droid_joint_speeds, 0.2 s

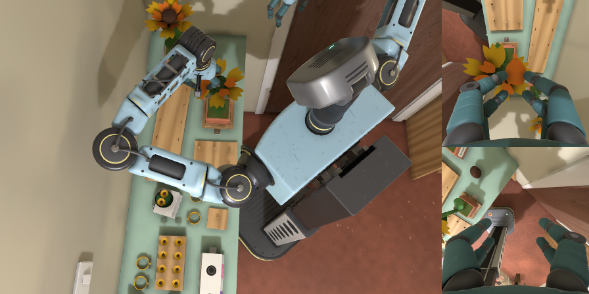R joints 127 64 -107 118 -69 96 -36, 397 -246 353, 1 0 -100, -1 -100 0, 74, tips 19 -45 131, 19 45 131, -19 45 131, -19 -45 131. L joints 112 42 -94 121 106 -86 -55, 386 88 326, 8 -7 -99, 68 73 0, 24, tips 19 20 131, 19 -20 131, -19 -20 131, -19 20 131. Torso joints 759. Base. Camera -38 364 1284, 23 -19 -95, -63 -78 0

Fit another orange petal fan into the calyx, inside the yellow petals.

[0.00, 0.00, 0.00, 0.00, 0.00, 0.00, 0.01, 0.33, 0.000, 0.000, 0.000, 0.000, 0.000, 0.000, 0.000, 0.000, 0.000, 0.000, 0.000, 0.000, -0.17, -0.72, 0.08, -0.53, -0.03, 0.11, -0.88, 0.81, 0.000, 0.000, 0.000, 0.000, 0.000, 0.000, 0.000, 0.000, 0.000, 0.000, 0.000, 0.000, -0.001, 0.000, 0.000, 0.00]
